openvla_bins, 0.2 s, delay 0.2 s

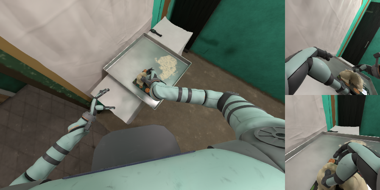R 10 -128 635, -66 -18 73, 56 -77 32, 24, tips 13 14 91, 13 64 92, 5 37 64. L -168 21 535, 90 -29 34, 34 94 -9, 81, tips 13 10 103, 18 -89 104, 3 -89 105. Camera 1211, 5 -33 -94

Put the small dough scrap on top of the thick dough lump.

146 133 102 138 130 118 163 128 120 134 128 135 133 128 128 128 128 128 128 128 128 128 255 128 128 128 128 128 128 128 128 128
